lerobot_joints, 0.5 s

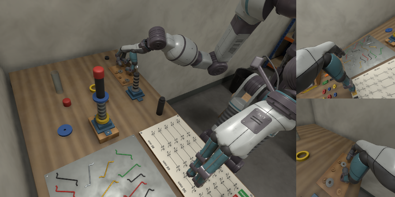R joints -1 13 26 128 -6 -83 64, 459 -537 32, 34 5 -94, 23 -97 4, 19, tips 24 31 133, 25 86 136, 9 54 93. L joints 65 47 -49 132 41 -100 62, 584 143 256, 0 0 -100, -100 0 0, 119, tips 21 13 152, 30 -130 154, 6 -130 154. Torso joints 539. Base. Camera 875 216 644, -46 -56 -69, -83 55 11
{"right_j1.pos": -0.6, "right_j2.pos": 13.1, "right_j3.pos": 26.0, "right_j4.pos": 127.8, "right_j5.pos": -5.9, "right_j6.pos": -83.5, "right_j7.pos": 64.3, "right_grip.pos": 16, "right_thumb_x.pos": 24.1, "right_thumb_y.pos": 30.5, "right_thumb_z.pos": 133.4, "right_index_x.pos": 25.1, "right_index_y.pos": 86.2, "right_index_z.pos": 135.7, "right_middle_x.pos": 8.8, "right_middle_y.pos": 54.3, "right_middle_z.pos": 92.6, "left_j1.pos": 65.1, "left_j2.pos": 46.9, "left_j3.pos": -49.2, "left_j4.pos": 131.8, "left_j5.pos": 41.3, "left_j6.pos": -99.5, "left_j7.pos": 62.1, "left_grip.pos": 100, "left_thumb_x.pos": 21.3, "left_thumb_y.pos": 13.5, "left_thumb_z.pos": 151.9, "left_index_x.pos": 29.9, "left_index_y.pos": -129.6, "left_index_z.pos": 153.6, "left_middle_x.pos": 5.8, "left_middle_y.pos": -130.1, "left_middle_z.pos": 154.5, "t1.pos": 539.0, "forward.pos": 0.0, "left.pos": 0.0, "turn_left.pos": 0.0}

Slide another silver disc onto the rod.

{"right_j1.pos": 0.5, "right_j2.pos": 13.3, "right_j3.pos": 25.5, "right_j4.pos": 124.1, "right_j5.pos": -6.3, "right_j6.pos": -80.9, "right_j7.pos": 64.4, "right_grip.pos": 16, "right_thumb_x.pos": 24.2, "right_thumb_y.pos": 30.4, "right_thumb_z.pos": 133.6, "right_index_x.pos": 25.1, "right_index_y.pos": 86.3, "right_index_z.pos": 135.7, "right_middle_x.pos": 8.8, "right_middle_y.pos": 54.3, "right_middle_z.pos": 92.2, "left_j1.pos": 65.1, "left_j2.pos": 46.8, "left_j3.pos": -49.2, "left_j4.pos": 131.7, "left_j5.pos": 41.4, "left_j6.pos": -99.5, "left_j7.pos": 62.1, "left_grip.pos": 100, "left_thumb_x.pos": 21.3, "left_thumb_y.pos": 13.5, "left_thumb_z.pos": 151.9, "left_index_x.pos": 29.9, "left_index_y.pos": -129.6, "left_index_z.pos": 153.6, "left_middle_x.pos": 5.8, "left_middle_y.pos": -130.1, "left_middle_z.pos": 154.5, "t1.pos": 539.0, "forward.pos": 0.0, "left.pos": -0.1, "turn_left.pos": 0.0}
